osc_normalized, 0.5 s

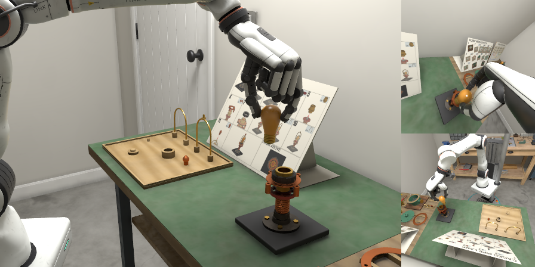R 675 40 269, -1 1 -100, 89 -46 -2, 23, tips 21 36 176, 22 97 178, 9 64 90, -14 60 80, -31 60 72. Camera 477 -853 554, 5 94 -35, 100 -6 -1

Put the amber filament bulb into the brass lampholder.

[0.136, -0.220, -0.176, -0.011, 0.001, -0.107, 0.89, 0.000, 0.000, 0.000, 0.000, 0.000, 0.000, 0.000, 0.000, 0.000, 0.000, 0.000, 0.000, 0.000, 0.000, 0.000]
